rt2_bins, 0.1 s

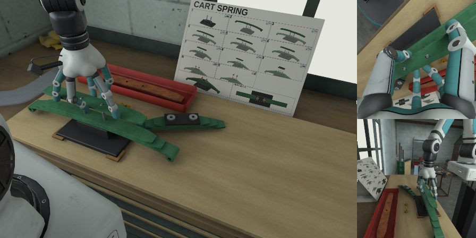R 411 229 133, 2 -4 -100, 99 15 1, 33, tips 0 -30 146, 90 -31 144, 12 18 146, -12 18 146, -91 -31 144. Base. Camera 62 -237 546, 65 38 -66, 52 -85 2

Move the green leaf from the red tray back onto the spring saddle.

0 128 128 125 128 128 128 226 128 128 128 128 128 128 128 128 128 128 128 128 128 128 128 128 128 128
